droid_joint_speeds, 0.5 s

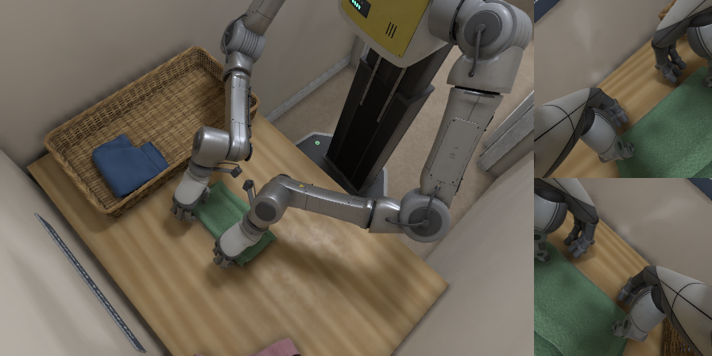R joints 34 11 -52 77 10 -63 45, 656 2 34, -6 -2 -100, 96 27 -6, 38, tips 14 23 134, 25 78 136, 7 78 135, -12 79 131. L joints 31 33 -59 91 13 -64 65, 640 159 35, -6 0 -100, -100 1 6, 38, tips 14 -24 134, 25 -78 135, 7 -78 135, -11 -78 132. Torso joints 872. Base. Camera 809 440 1089, -31 -34 -89, -80 60 6

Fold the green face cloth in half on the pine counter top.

[-0.01, -0.03, -0.02, -0.11, -0.02, 0.09, 0.01, 0.63, 0.000, 0.000, 0.000, 0.000, 0.000, 0.000, 0.000, 0.000, 0.000, 0.000, 0.000, 0.000, -0.02, -0.04, -0.02, -0.10, -0.03, 0.08, 0.01, 0.63, 0.000, 0.000, 0.000, 0.000, 0.000, 0.000, 0.000, 0.000, 0.000, 0.000, 0.000, 0.000, -0.001, 0.000, 0.000, 0.000]
